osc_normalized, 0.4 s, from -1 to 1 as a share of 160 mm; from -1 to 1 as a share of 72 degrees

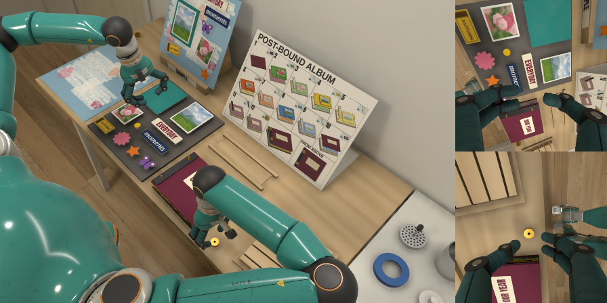R 352 -164 66, 1 1 -100, -99 12 -1, 33, tips 0 -26 145, 12 24 146, -12 24 146. L 505 223 171, 16 -11 -98, 93 -32 19, 32, tips 0 26 130, 12 -24 130, -12 -24 130. Base. Camera 46 -483 963, 46 41 -79, 67 -74 1

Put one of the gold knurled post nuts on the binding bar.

[0.001, -0.004, -0.013, 0.002, 0.000, 0.021, 0.48, 0.000, 0.000, 0.000, 0.000, 0.000, 0.000, 0.000, 0.000, 0.000, 0.000, 0.000, 0.000, 0.000, 0.000, 0.000, 0.48, 0.000, 0.000, 0.000, 0.000, 0.000, 0.000, 0.000, 0.000, 0.000, 0.000, 0.000, 0.000]
